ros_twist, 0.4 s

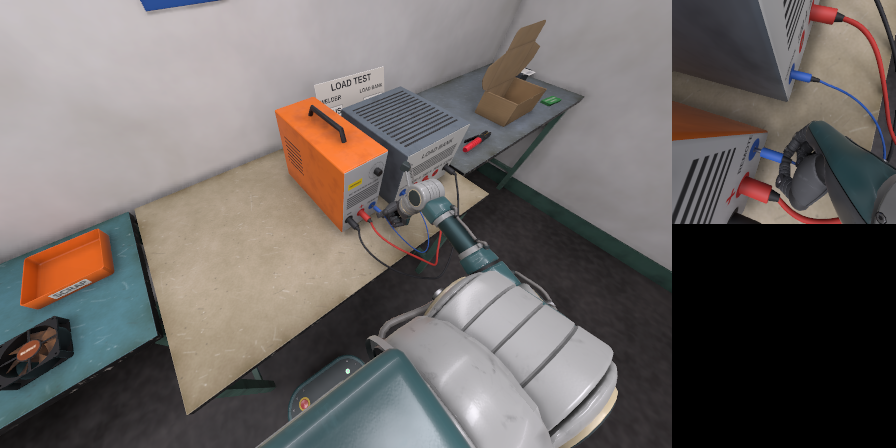R 432 -416 50, 45 61 -66, 5 -75 -66, 0, tips 17 41 105, 19 50 107, 6 45 62, -10 43 56, -22 42 51. Base. Head -32 55. Camera 110 -43 678, 49 -31 -82, -53 -85 0

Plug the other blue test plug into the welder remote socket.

twist: {linear: {x: 0.037, y: 0.001, z: 0.005}, angular: {x: 0.00, y: -0.01, z: 0.00}}
gripper: {position: 0.001}
thumb: {thumb_x: 0.000, thumb_y: 0.000, thumb_z: 0.000}
index: {index_x: 0.000, index_y: 0.000, index_z: 0.000}
middle: {middle_x: 0.000, middle_y: 0.000, middle_z: 0.000}
ring: {ring_x: 0.000, ring_y: 0.000, ring_z: 0.000}
little: {little_x: 0.000, little_y: 0.000, little_z: 0.000}
cmd_vel: {linear: {x: -0.002, y: 0.000}, angular: {z: -0.007}}
head: {pan: 0.00, tilt: 0.00}
